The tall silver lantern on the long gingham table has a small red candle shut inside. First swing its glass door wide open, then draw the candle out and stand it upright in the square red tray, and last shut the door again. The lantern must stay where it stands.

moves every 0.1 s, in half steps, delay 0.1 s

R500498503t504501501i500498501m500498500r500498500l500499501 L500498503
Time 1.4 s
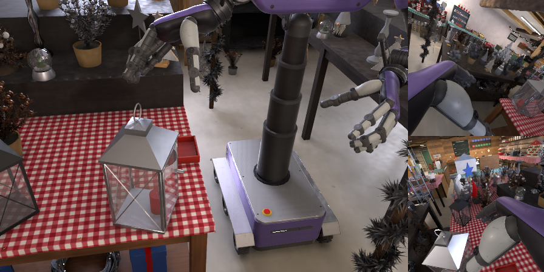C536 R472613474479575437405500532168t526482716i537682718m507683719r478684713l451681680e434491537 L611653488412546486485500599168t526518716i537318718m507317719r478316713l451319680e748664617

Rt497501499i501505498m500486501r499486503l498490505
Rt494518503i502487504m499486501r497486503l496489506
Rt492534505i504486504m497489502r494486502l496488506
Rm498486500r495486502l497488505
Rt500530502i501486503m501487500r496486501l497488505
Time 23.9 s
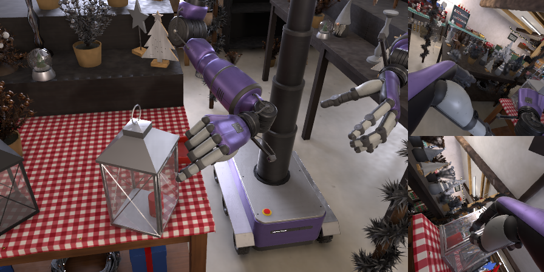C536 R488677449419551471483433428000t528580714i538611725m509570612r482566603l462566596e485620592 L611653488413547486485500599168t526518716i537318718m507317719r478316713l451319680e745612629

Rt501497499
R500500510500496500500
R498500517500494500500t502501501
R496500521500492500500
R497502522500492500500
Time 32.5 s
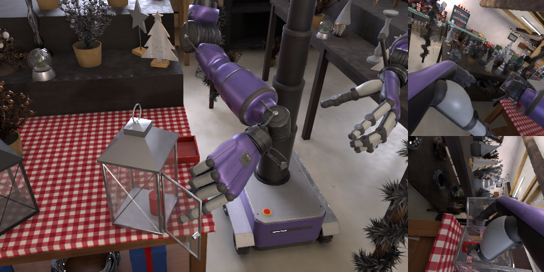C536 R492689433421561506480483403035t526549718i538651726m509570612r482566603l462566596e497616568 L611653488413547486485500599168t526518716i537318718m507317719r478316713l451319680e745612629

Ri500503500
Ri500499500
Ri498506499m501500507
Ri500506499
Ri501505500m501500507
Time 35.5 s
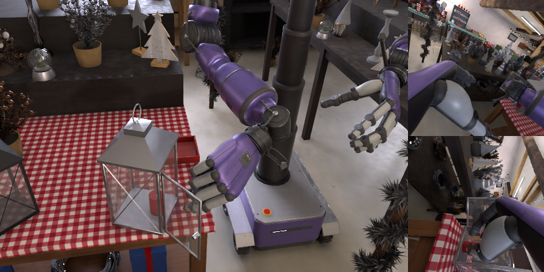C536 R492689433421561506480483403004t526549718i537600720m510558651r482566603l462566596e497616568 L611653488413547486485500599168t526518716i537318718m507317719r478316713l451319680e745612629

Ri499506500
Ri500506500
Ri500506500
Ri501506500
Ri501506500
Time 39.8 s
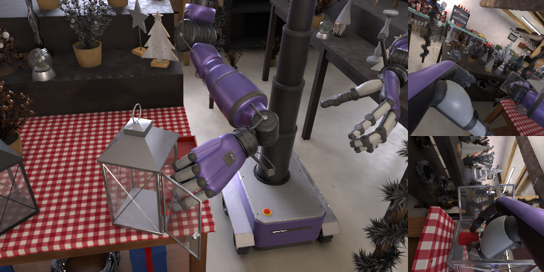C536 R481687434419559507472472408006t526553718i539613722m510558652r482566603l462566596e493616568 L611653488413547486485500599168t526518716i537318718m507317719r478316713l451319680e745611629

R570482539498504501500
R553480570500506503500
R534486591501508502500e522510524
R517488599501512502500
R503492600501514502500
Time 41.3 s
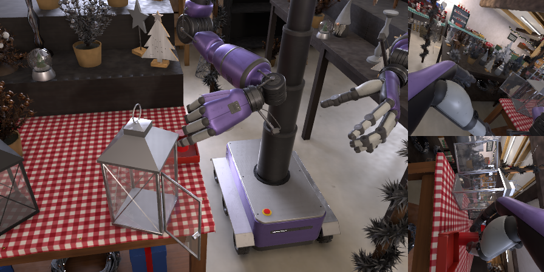C536 R487681501425561527448472419006t526553718i539613722m510558652r482566603l462566596e492622610 L611653488412546487485500599168t526518716i537318718m507317719r478316713l451319680e745611629

hold
hold
hold
R492516506501502502500
R485532510
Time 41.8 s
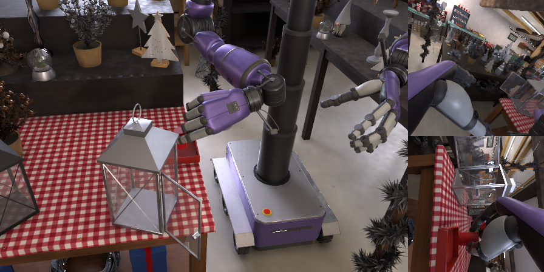C536 R486681503425559530446472420006t526553718i539613722m510558652r482566603l462566596e493622611 L611653488413547486485500599168t526518716i537318718m507317719r478316713l451319680e745611629

R486538508
R492534503
R498526504
R500518503
R500510503
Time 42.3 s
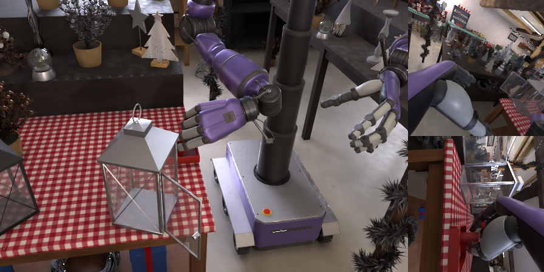C536 R484690505425558531446472421006t526553718i539613722m510558652r482566603l462566596e494622611 L611653488413547486485500599168t526518716i537318718m507317719r478316713l451319680e745612629

R500506503
hold
hold
Rt500485500i500507500
Rt503484500i499506500
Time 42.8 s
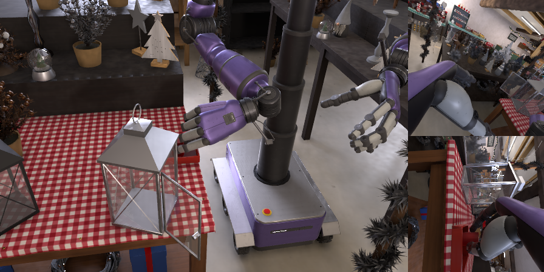C536 R484692505425558531446472421007t526553718i539613722m510558652r482566603l462566596e495622611 L611653488413547486485500599168t526518716i537318718m507317719r478316713l451319680e745611629

Rt504483500i499506499
Rt500490499i499506499
Rt498498499i499506499
Rt497502499i499506499
R498500501t499504500i499505499
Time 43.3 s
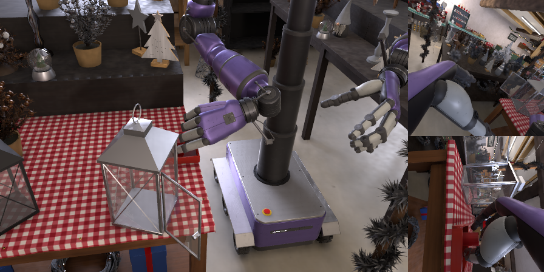C536 R484692505425558531446472421031t527534718i537624720m510558652r482566603l462566596e494622611 L611653488413547486485500599168t526518716i537318718m507317719r478316713l451319680e745611629

hold
hold
hold
R510468497e504502473
R521438491499498498500e502500470
R526420474498494494500e498500468
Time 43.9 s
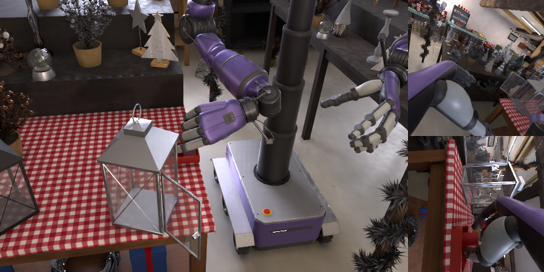C536 R484690504425558531446472420029t527538718i537628720m510558652r482566603l462566596e494622610 L611653488413547486485500599168t526518716i537318718m507317719r478316713l451319680e745612629

R523418458500488490500
R519430437501484489500
R516442421501482489500e526504456
R514450412504482489500e533504451
R516452411503480488500
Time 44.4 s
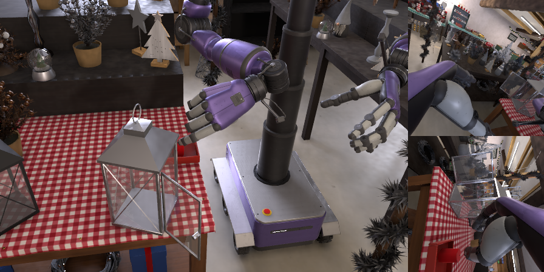C536 R491671489428566522454478414029t527538718i537628720m510558652r482566603l462566596e491622607 L611653488413547486485500599168t526518716i537318718m507317719r478316713l451319680e745612629

R513452410501478489500
R510454410500478487500
R512454409498478488500
R513452408498480488500e495488420
R513454408497482487500e500486413
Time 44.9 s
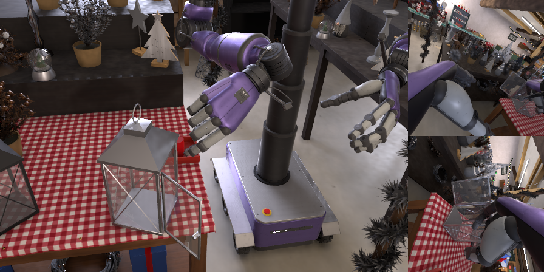C536 R495660464432572513469488406029t527538718i537628720m510558652r482566603l462566596e492621593 L611653488413547486485500599168t526518716i537318718m507317719r478316713l451319680e745611629

R512454406497486487500e507484413
R512456406497488487500
R512454406497490490500
R514456405495494491500
R514458405495498491500
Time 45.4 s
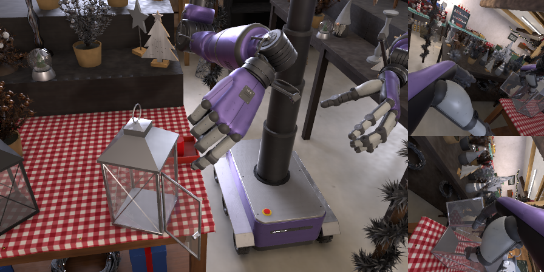C536 R498649437438578508478493403029t527538718i537628720m510558652r482566603l462566596e493617571 L611653488413547486485500599168t526518716i537318718m507317719r478316713l451319680e745612630

R514460405494500492500e529462398
R512460403492500493500e516452395
R501464405492502493500e518450401
R486476412494502492500
R467508437
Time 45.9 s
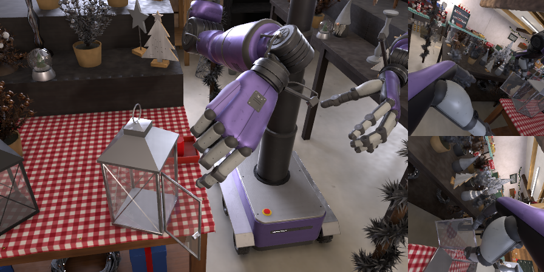C536 R502640410442581510475494403029t527538718i537628720m510558652r482566603l462566596e500607546 L611653488413547486485500599168t526518716i537318718m507317719r478316713l451319680e745612630

R457538465492498496500
R466558496
R489560519492494499500
R518542542494490502500
R536518558494488505500
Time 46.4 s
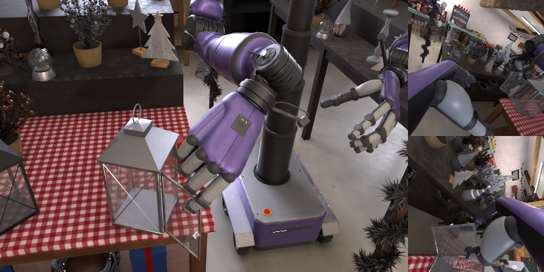C536 R494650402445583511473495404029t527538718i537628720m510558652r482566603l462566596e499605543 L611653488413547486485500599168t526518716i537318718m507317719r478316713l451319680e745612629

R543502576495486504500e505530555
R537502591499486506500e503530562
R523502599502488506500
R507504599504494505500
R489504598504502505500
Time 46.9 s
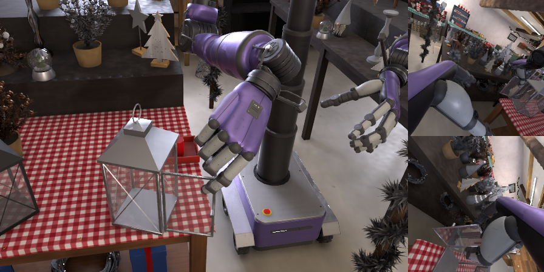C536 R504652423441581499487490401029t527538718i537628720m510558652r482566603l462566596e494615566 L611653488412546487485500599168t526518716i537318718m507317719r478316713l451319680e745611629

R474504595505508506500
R459502586506512508500
R450502576508516507500
R449502558507516505500e499500498
R453502540507516505500e500498484
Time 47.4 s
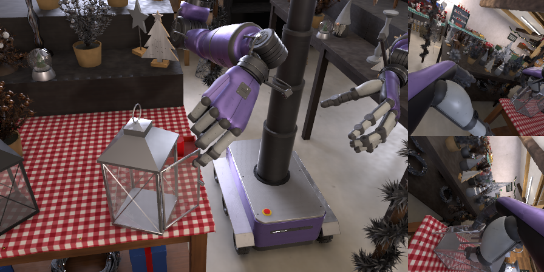C536 R497652447438578501484489402029t527538718i537628720m510558652r482566603l462566596e487619586 L611653488412546487485500599168t526518716i537318718m507317719r478316713l451319680e745611629

R462500526505514506500
R472500517504510505500
R483500511505506503500
R489500506502504503500
R494498502
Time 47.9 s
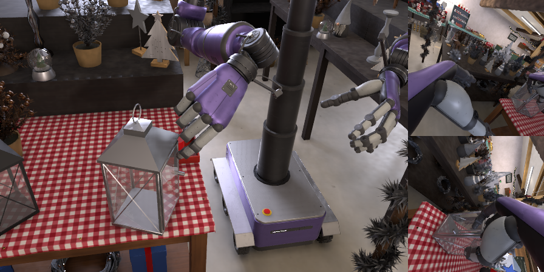C536 R488653454437577508476491403029t527538718i537628720m510558652r482566603l462566596e484619589 L611653488413547486485500599168t526518716i537318718m507317719r478316713l451319680e745612629

R497498502501502502500
Ri500501500
hold
R502498503
R524494498i499502500
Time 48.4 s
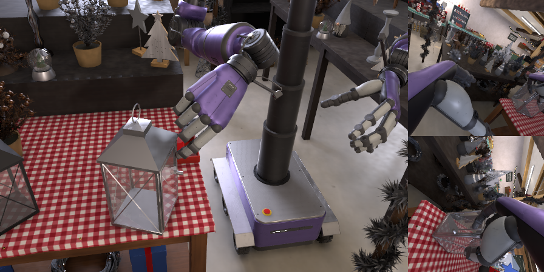C536 R487653454436576510475491404029t527538718i537628719m510558652r482566603l462566596e484619588 L611653488413547486485500599168t526518716i537318718m507317719r478316713l451319680e745612629

R551490493500500503500i499501500
R571484489501500507500i500499500
R579484490501500507500
R581480489501500507500
R577478490503500508500e566492435
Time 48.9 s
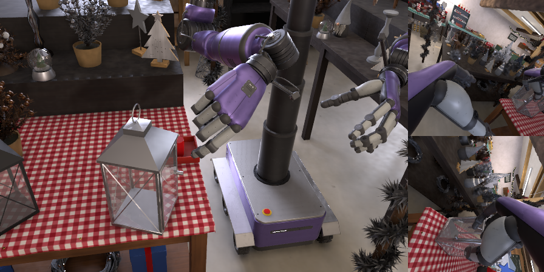C536 R501650452433574509475490404029t527538718i536628719m510558652r482566603l462566596e495620582 L611653488413547486485500599168t526518716i537318718m507317719r478316713l451319680e745612629

R564480490502498506500e554490442
R546486494502498503500e543492455
R523494500e528494468
R504498502500500497500
hold
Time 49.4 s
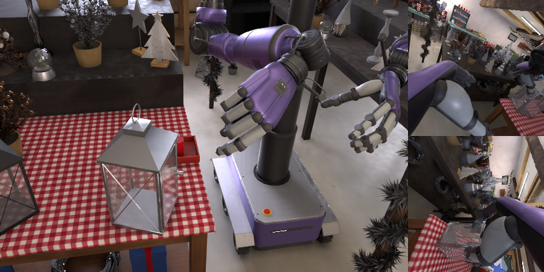C536 R516646449429569511476490404029t527538718i537628719m510558652r482566603l462566596e506619574 L611653488413547486485500599168t526518716i537318718m507317719r478316713l451319680e745612629

hold
hold
hold
hold
hold
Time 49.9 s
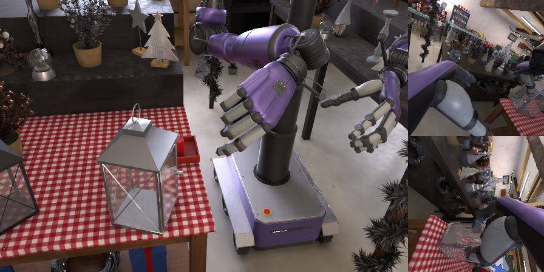C536 R516646450430571511476490404029t527538718i537628719m510558652r482566603l462566596e505619574 L611653488413547486485500599168t526518716i537318718m507317719r478316713l451319680e745612629

hold
hold
hold
hold
hold
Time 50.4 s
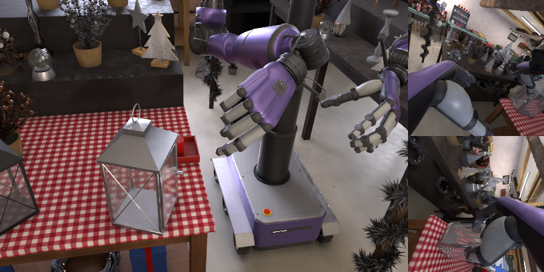C536 R516646450430571511476490404029t527538718i537628719m510558652r482566603l462566596e505619574 L611653488413547486485500599168t526518716i537318718m507317719r478316713l451319680e745612629

done
